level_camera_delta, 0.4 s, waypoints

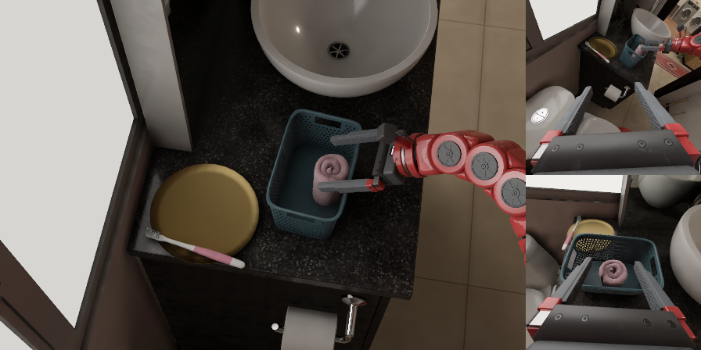R 99 1207 615, -78 59 22, 27 0 96, 80. L -31 1083 163, -1 57 82, 86 -41 30, 80. Camera 1344, -1 90 44, 100 2 0

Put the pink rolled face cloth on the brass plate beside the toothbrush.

R492533503500500500500 L500500500500500500500
